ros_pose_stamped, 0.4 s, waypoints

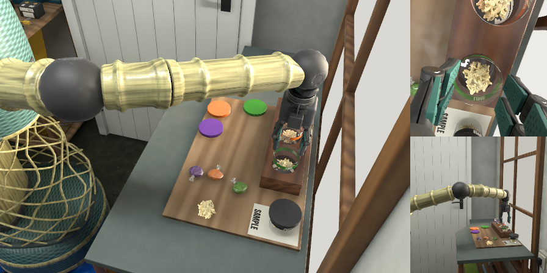R 964 -354 944, 1 0 -100, 93 -36 1, 54. Camera 698 -993 1631, 4 70 -71, 100 -6 1
pose: {position: {x: 0.9639, y: -0.3540, z: 0.9443}, orientation: {x: 0.826, y: 0.564, z: 0.003, w: 0.004}}
gripper: {position: 0.0543}

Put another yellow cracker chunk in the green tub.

pose: {position: {x: 0.9671, y: -0.3432, z: 0.9443}, orientation: {x: 0.823, y: 0.568, z: 0.005, w: 0.003}}
